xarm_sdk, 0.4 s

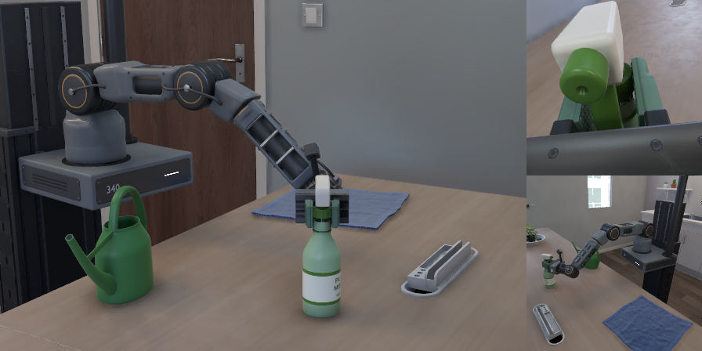R 756 -45 176, 62 -79 7, -79 -62 0, 31. Camera 1535 -1066 567, -65 72 -24, 75 66 -1
arm.set_servo_cartesian([756.4, -45.5, 175.9, -1.2, -86.2, 129.3])
arm.set_gripper_position(284)

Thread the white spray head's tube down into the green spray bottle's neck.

arm.set_servo_cartesian([756.3, -45.5, 172.7, -1.7, -86.2, 129.8])
arm.set_gripper_position(230)
